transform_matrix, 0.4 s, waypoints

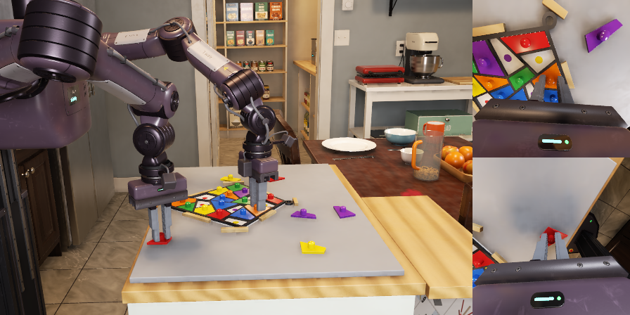R 341 -191 31, -1 0 -100, -87 -49 0, 13. L 552 -52 35, -1 0 -100, 43 -90 0, 21. Base. Camera 497 -1047 443, 1 96 -28, 100 -1 -2
right matrix: 0.487 -0.874 -0.006 0.341 -0.874 -0.487 0.004 -0.191 -0.007 0.003 -1.000 0.031; gripper: 0.013
left matrix: 0.902 0.431 -0.008 0.552 0.431 -0.902 -0.001 -0.052 -0.007 -0.003 -1.000 0.035; gripper: 0.021
base: 0.000 0.000 0.000

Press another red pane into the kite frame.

right matrix: 0.487 -0.874 -0.006 0.341 -0.874 -0.487 0.004 -0.189 -0.007 0.003 -1.000 0.030; gripper: 0.000
left matrix: 0.903 0.429 -0.009 0.551 0.429 -0.903 0.000 -0.050 -0.008 -0.004 -1.000 0.036
